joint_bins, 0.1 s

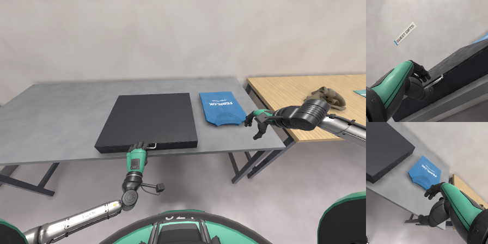R joints -24 78 14 132 48 -59 45, 404 -313 205, 1 0 -100, 100 1 1, 54, tips 15 12 124, 24 81 125, 6 81 125, -10 40 66, -22 39 59. L joints 8 52 -68 115 -70 -67 111, 401 160 85, 75 2 -66, -66 -1 -75, 20, tips 15 -29 124, 21 -65 125, 4 -65 125, -13 -65 122, -27 -67 109. Torso joints 355. Base. Camera 94 -4 611, 67 -3 -74, -5 -100 0

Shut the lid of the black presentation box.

128 128 128 128 128 128 128 149 128 126 128 128 131 128 128 131 128 128 128 128 128 128 128 127 129 128 130 128 127 128 63 128 131 128 128 126 128 128 125 128 128 125 128 128 126 128 128 128 128 128
